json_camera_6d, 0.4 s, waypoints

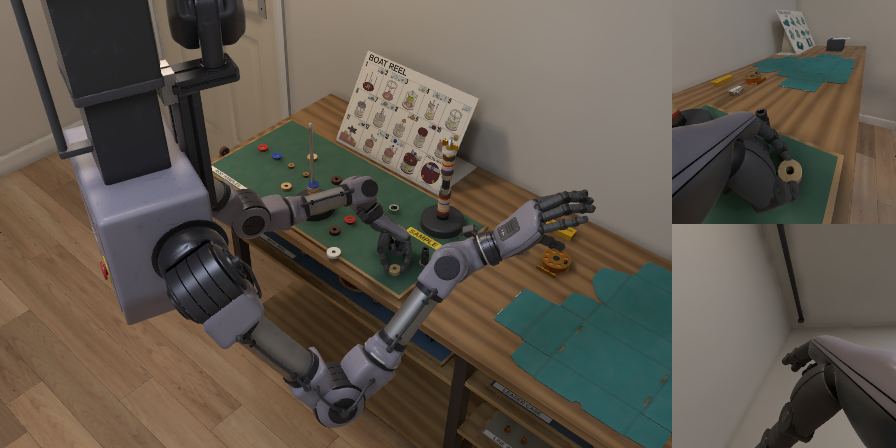R 421 -2 1324, 98 7 18, 17 -74 -65, 96, tips 15 -12 123, 26 105 124, 5 106 125, -16 106 122, -40 102 103. L 152 110 1910, -1 98 20, -100 0 -6, 13, tips 14 -27 124, 22 -66 125, 5 -43 65, -12 -41 57, -27 -38 53. Base. Camera 1369, -1 -75 -66
{"right": {"position": [0.421, -0.002, 1.324], "rotation": [-0.082, -0.669, 0.739, 0.171, -0.740, -0.651], "gripper": 0.096, "thumb": [0.015, -0.012, 0.123], "index": [0.026, 0.105, 0.124], "middle": [0.005, 0.106, 0.125], "ring": [-0.016, 0.106, 0.122], "little": [-0.040, 0.102, 0.103]}, "left": {"position": [0.152, 0.110, 1.910], "rotation": [0.063, 0.201, -0.978, -0.998, 0.005, -0.063], "gripper": 0.013, "thumb": [0.014, -0.027, 0.124], "index": [0.022, -0.066, 0.125], "middle": [0.005, -0.043, 0.065], "ring": [-0.012, -0.041, 0.057], "little": [-0.027, -0.038, 0.053]}, "base": [0.000, 0.000, 0.000]}

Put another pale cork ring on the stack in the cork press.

{"right": {"position": [0.421, -0.002, 1.324], "rotation": [-0.082, -0.669, 0.739, 0.171, -0.740, -0.651], "gripper": 0.096, "thumb": [0.015, -0.012, 0.123], "index": [0.026, 0.105, 0.124], "middle": [0.005, 0.106, 0.125], "ring": [-0.016, 0.106, 0.122], "little": [-0.040, 0.102, 0.103]}, "left": {"position": [0.142, 0.054, 1.883], "rotation": [0.080, 0.196, -0.977, -0.997, 0.015, -0.078], "gripper": 0.000, "thumb": [0.017, -0.040, 0.121], "index": [0.021, -0.053, 0.122], "middle": [0.005, -0.044, 0.063], "ring": [-0.012, -0.043, 0.056], "little": [-0.027, -0.039, 0.051]}, "base": [0.000, 0.000, 0.000]}
